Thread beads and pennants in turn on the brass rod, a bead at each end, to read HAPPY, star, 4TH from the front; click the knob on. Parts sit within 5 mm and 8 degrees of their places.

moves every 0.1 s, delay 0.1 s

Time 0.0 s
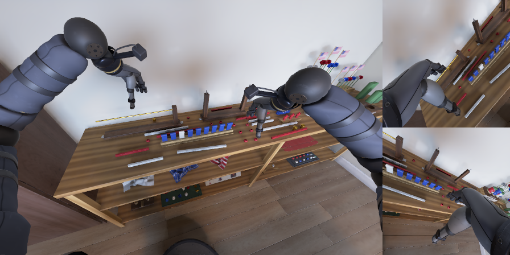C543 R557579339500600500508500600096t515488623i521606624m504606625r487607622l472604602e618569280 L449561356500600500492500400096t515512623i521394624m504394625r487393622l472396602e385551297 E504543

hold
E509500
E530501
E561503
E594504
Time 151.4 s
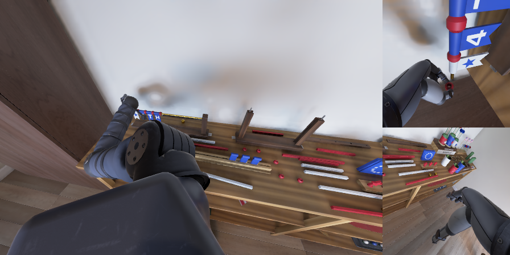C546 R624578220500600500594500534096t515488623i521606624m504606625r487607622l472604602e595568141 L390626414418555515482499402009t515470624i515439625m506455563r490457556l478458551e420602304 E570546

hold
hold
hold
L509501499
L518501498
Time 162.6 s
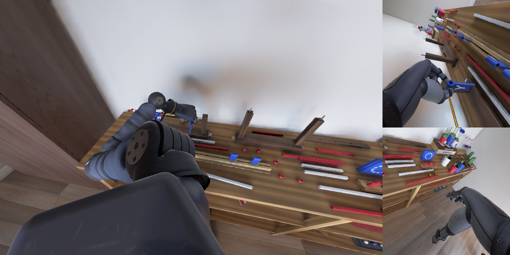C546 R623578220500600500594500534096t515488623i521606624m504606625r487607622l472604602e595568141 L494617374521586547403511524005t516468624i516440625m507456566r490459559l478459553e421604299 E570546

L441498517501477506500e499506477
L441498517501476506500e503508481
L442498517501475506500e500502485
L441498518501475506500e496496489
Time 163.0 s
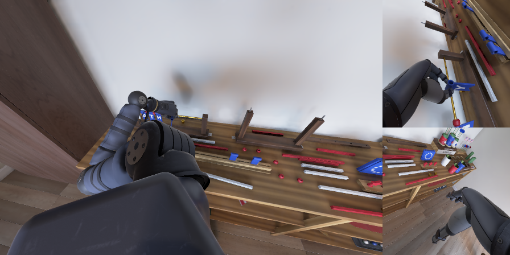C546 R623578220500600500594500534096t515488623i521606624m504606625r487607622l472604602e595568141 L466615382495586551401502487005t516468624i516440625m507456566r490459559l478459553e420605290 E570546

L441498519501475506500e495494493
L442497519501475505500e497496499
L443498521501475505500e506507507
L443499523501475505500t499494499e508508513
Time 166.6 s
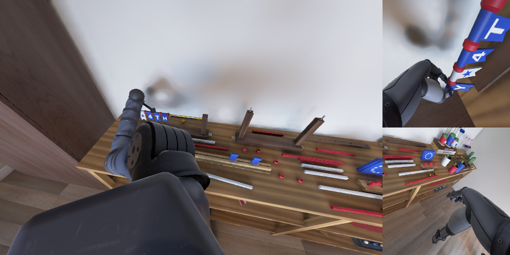C546 R623578220500600500594500534096t515488623i521606624m504606625r487607622l472604602e595568141 L409627411435576506481491402005t516468624i516440625m507456566r490459559l478459553e430610310 E570546

Lt500499500i500501500
L500498500t500501500i500499500
L501497500t500502500i499498500
L506492499500500499500t500503500i499497500
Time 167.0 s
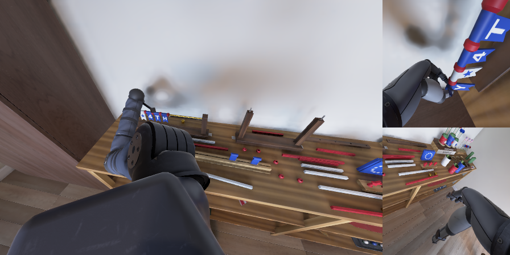C546 R623578220500600500594500534096t515488623i521606624m504606625r487607622l472604602e595568141 L409626411435576506481491402007t516469625i516439626m507456566r490459559l478459553e430610310 E570546

L512485498499501499500t500504500i499495500
L521482496499503498500t500509500i500490500m500501503r500500502l500501503
L530481493499504497500m500501505r500500504l500501504
L540482489499504496500i500494500m500500504l500501503
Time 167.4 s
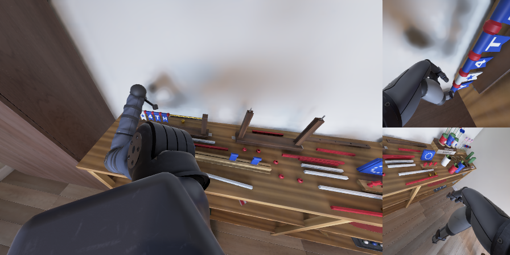C546 R623578220500600500594500534096t515488623i521606624m504606625r487607622l472604602e595568141 L419619409438578507477491403018t516476625i515430626m507457568r490459560l478460555e430609312 E570546

L548483487498505495500m499500505r500499503
L554488484498507495500m499500504r500500502l501500502
L558494482498508494500m500500502r500500502
L560499480497508493500m500500502
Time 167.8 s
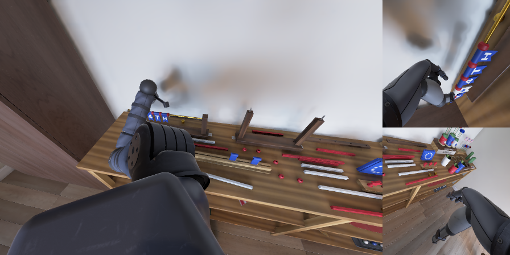C546 R623578220500600500594500534096t515488623i521606624m504606625r487607622l472604602e595568141 L442614403445583512467491406022t516478624i515428626m506457573r490458564l478461557e433612313 E570546

L560501479497508493500r500501501l500500502
L560502478497508493500r500501501
L560502478497509493500
L560501477497509492500r500501501
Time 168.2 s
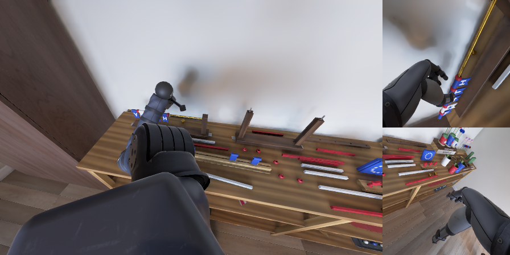C546 R623578220500600500594500534096t515488623i521606624m504606625r487607622l472604602e595568141 L469614393455588515454491412022t516479624i515428626m506457574r490459565l478461559e440616315 E570546

L559501475496509492500
L558501474495509492500
L558501474495509492500
L558502474495510491500
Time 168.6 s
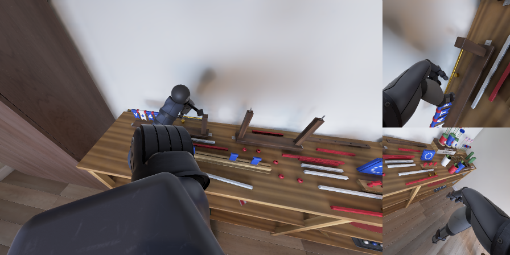C546 R623578220500600500594500534096t515488623i521606624m504606625r487607622l472604602e595568141 L495615381467593515442492419022t516479625i515428626m506457574r490460566l478461559e449619319 E570546

L558503474495510491500
L557504474494508492500
L557505474494508492500
L557507475493508492500
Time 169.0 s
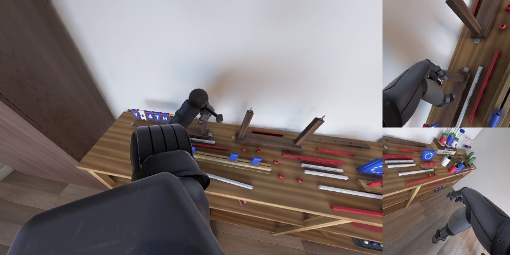C546 R623578220500600500594500534096t515488623i521606624m504606625r487607622l472604602e595568141 L521617369480598510430494429022t516479625i515428626m506457574r490460566l478461559e461622323 E570546

L557509475492507492500
L557511476492506492500
L557512476491506492500
L557513475491505492500
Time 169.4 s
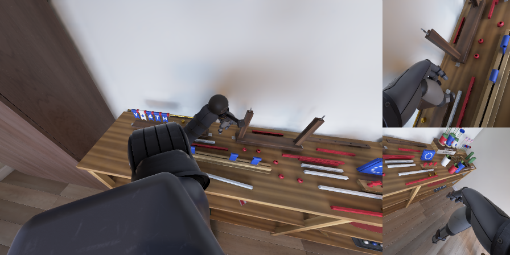C546 R623578220500600500594500534096t515488623i521606624m504606625r487607622l472604602e595568141 L544621359490600501424493436022t516479625i515428626m506457574r490460566l478461559e472624324 E570546

L557514475491505492500
L556515475490505492500
L555515474490505493500
L555515473490506493500
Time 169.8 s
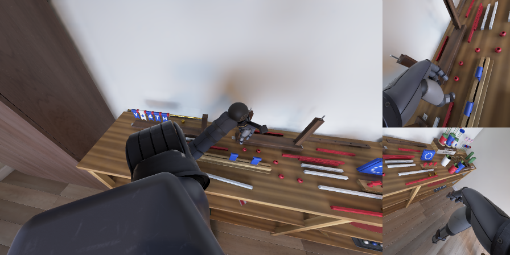C546 R623578220500600500594500534096t515488623i521606624m504606625r487607622l472604602e595568141 L572628346501599485417493444022t516479625i515428626m506457574r490460566l478461559e492628319 E570546

L555515472490506492500
L555515472490505492500
L555514471490505492500
L555515470490506492500e525495493
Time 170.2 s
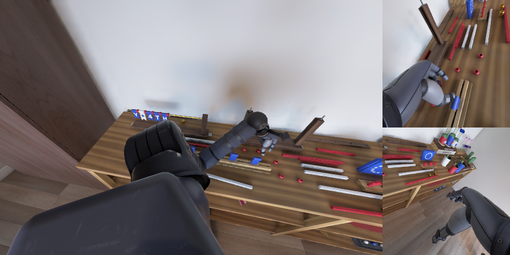C546 R623578220500600500594500534096t515488623i521606624m504606625r487607622l472604602e595568141 L597633332510595470412494453022t516479625i515428626m506457574r490460566l478461559e506628312 E570546

L554517471491506493500e520492502
L550520473491505493500e520492502
L547522474491505493500e519492503
L540521477492504494500e517491503
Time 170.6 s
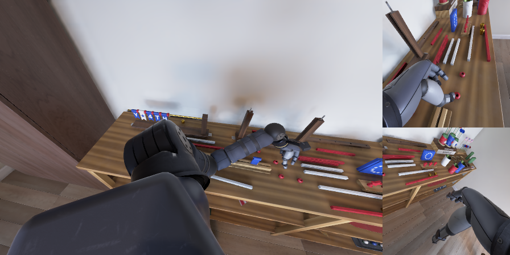C546 R623578220500600500594500534096t515488623i521606624m504606625r487607622l472604602e595568141 L620641319515589456407497462022t516479625i515428626m506457574r490460566l478461559e516624313 E570546

L532520482494503495500e514491503
L524518486495502495500e511494501
L516516491497501497500e508496501
L508509496499501498500
